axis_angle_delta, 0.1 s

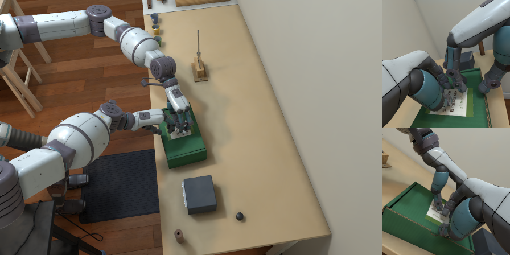R 748 -178 126, 32 2 -95, 94 10 32, 23, tips 21 36 153, 29 79 155, 6 79 154. L 817 -166 112, -2 -41 -91, -49 80 -35, 13, tips 19 -41 154, 30 -74 155, 5 -74 155. Base. Camera 793 -811 1079, 6 55 -84, 99 -15 -3

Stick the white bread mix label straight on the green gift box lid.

right position: -2.4 -2.4 2.2; rotation: -0.43 0.90 -0.04 0.4; gripper: 3.3; thumb: 0.0 -0.6 0.0; index: 0.0 0.7 0.0; middle: 0.0 0.7 0.0
left position: -3.2 -0.5 -0.7; rotation: 0.02 0.97 -0.26 0.6; gripper: 2.6; thumb: 0.2 1.4 0.3; index: 0.0 0.0 0.0; middle: 0.0 0.0 0.0
base: 0.0 0.0 0.0
